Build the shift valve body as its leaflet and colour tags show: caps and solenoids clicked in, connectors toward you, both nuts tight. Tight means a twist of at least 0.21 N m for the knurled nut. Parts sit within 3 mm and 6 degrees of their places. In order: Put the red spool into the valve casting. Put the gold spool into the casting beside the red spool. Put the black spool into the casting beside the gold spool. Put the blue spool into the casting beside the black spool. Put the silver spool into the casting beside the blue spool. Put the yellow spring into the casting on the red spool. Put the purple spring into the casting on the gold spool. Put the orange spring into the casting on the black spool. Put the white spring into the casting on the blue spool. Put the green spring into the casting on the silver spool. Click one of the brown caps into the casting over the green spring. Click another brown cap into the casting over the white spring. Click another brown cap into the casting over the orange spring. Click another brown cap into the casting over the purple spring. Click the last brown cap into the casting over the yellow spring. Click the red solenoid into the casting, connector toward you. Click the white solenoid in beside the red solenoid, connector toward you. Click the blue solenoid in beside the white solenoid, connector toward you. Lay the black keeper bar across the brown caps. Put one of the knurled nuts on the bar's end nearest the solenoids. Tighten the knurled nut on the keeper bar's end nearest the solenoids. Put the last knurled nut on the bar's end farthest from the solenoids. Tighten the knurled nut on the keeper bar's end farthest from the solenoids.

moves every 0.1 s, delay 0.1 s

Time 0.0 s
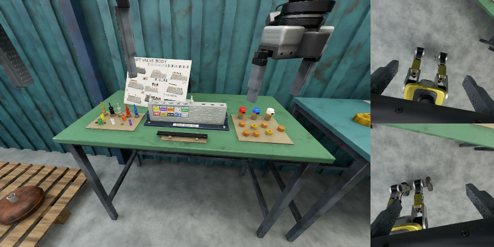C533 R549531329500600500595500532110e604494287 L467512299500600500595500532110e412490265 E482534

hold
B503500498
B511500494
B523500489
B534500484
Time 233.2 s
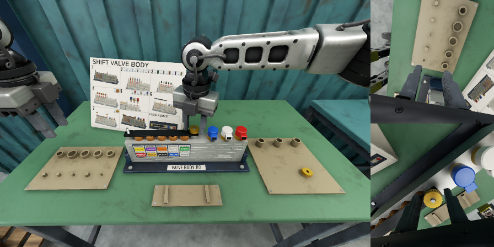C540 R506574335500600500595500469039e574513312 L418561320499600500497500600036e381510258 E492540

R500500500500447500500e500504501
R500500500500448500500
R500500500500448500500
R500501500500451500500
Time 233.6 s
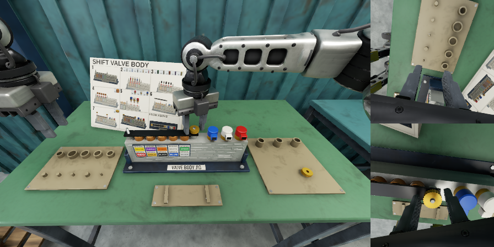C540 R506574335500600499589500545039e574515313 L418561320499600500497500600036e381510258 E492540

R500500500500469500500
R500500500500489500500
hold
R500500500500500500460
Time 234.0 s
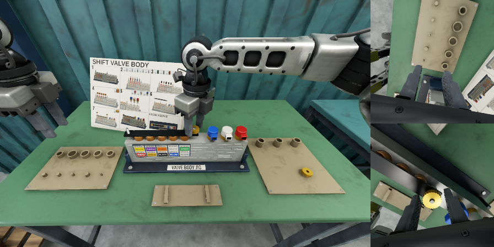C540 R506574335500600500566500575039e574517313 L418561320499600500497500600036e381510258 E492540

hold
hold
hold
R500500500500504500500
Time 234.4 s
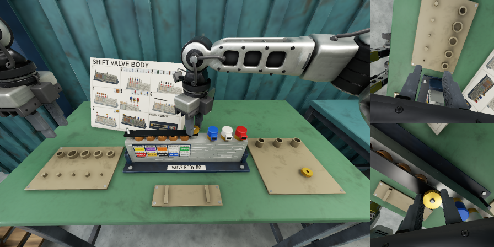C540 R506574335500600499566500575029e574517313 L418561320499600500497500600036e381510258 E492540

R500500500500523500500e500494499
R500500500500543500500
R500500500500553500500
R500500500500555500500
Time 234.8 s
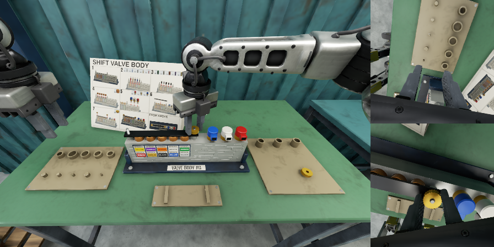C540 R506575335500600499591500540029e574516313 L418561320499600500497500600036e381510258 E492540

R500500500500555499500e497493499
R500500500500555499500
R499500500500555500500
R499500500500555500500
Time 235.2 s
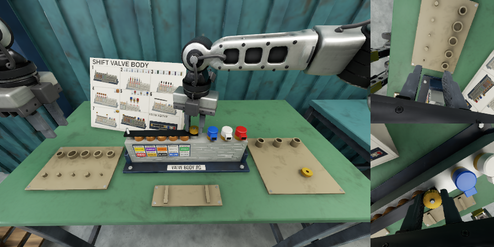C540 R506574335500600500592500460029e574513312 L418561320499600500497500600036e381510258 E492540

R499500500500555500500e498491498
R499500500500554499500
R498500500500554499500
R498500501500555500500
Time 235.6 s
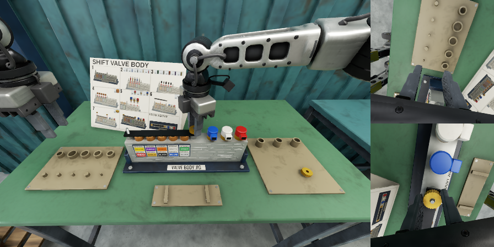C540 R506574335501600500534499406029e574510312 L418561320499600500497500600036e381510259 E492540

R498500501500555501500e497491498
R498500501500555500500
R498500501501555500500
R498500502501555500500
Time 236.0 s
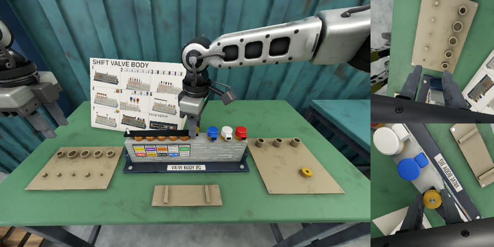C540 R506574335501600499455500411029e572507311 L418561320499600500497500600036e381510259 E492540

R498500502501555500500
R498500502501555500500e496488496
R499500502501555500500
R499500502501555500500
